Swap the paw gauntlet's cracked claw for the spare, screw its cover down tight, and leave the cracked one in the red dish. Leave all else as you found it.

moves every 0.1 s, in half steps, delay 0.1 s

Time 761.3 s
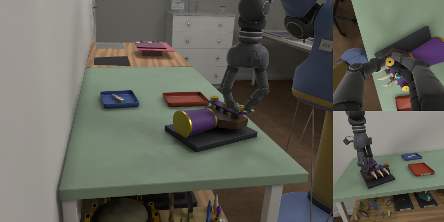C520 R554578477500600500402500482013t500482676i515517678m485518678e583424567

hold
hold
hold
R502496499500512500500t500504498i500496499m500495498e470514506
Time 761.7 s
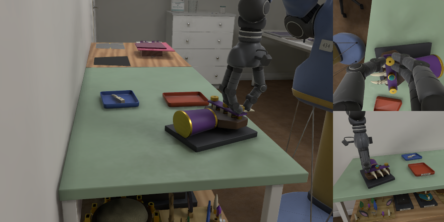C520 R554578477500600500407500463013t500482676i515517678m485518679e584423567

R502498499500530500500t500501500i500499500m500500501e438528518
R503498497500562500500t500498500i500502500m500501500e392554537
R503498497500592500500t500497500i500503500m500503500e363582545
R502498499500606500500t500496500i500504500m500503499e388578532
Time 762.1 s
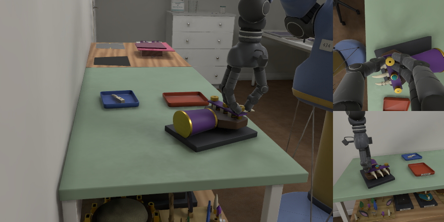C520 R554577476500600500400500494017t500481676i515519678m485521679e565432575

R502498499501610502500i500504500m500503499
R505496496501606502500t500498500
R505498496500604500500
R499500498500604500500t500499500m500500499
